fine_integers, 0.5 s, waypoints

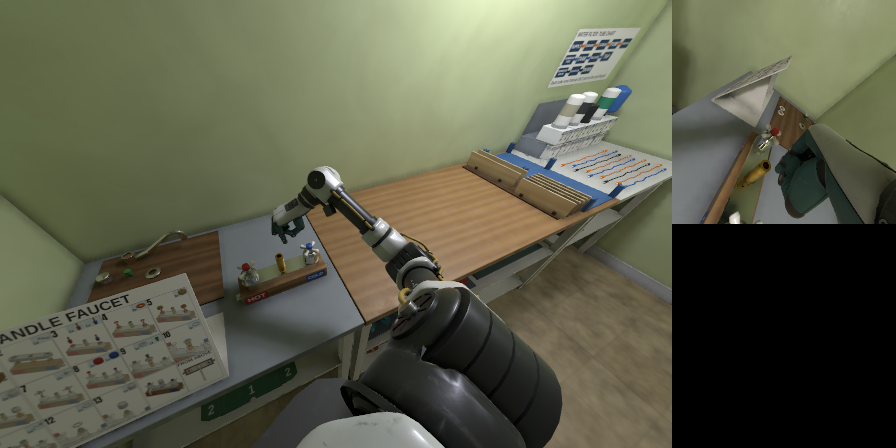R 479 -316 193, 9 17 -98, 46 86 20, 0, tips 21 44 80, 17 48 124, 6 44 74, -10 40 66, -22 39 60. Base. Head -48 42. Camera 48 -68 689, 50 -55 -67, -74 -67 0
47947,-31593,19347,7507,29862,2981,0,2108,4391,8030,1746,4763,12446,606,4367,7402,-1034,4032,6638,-2247,3865,5958,0,0,0,-8372,7331

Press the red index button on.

52138,-21978,18288,7501,29855,2977,0,2104,4400,8034,1742,4746,12478,604,4367,7393,-1035,4019,6663,-2196,3818,5961,3,0,0,-8346,7330
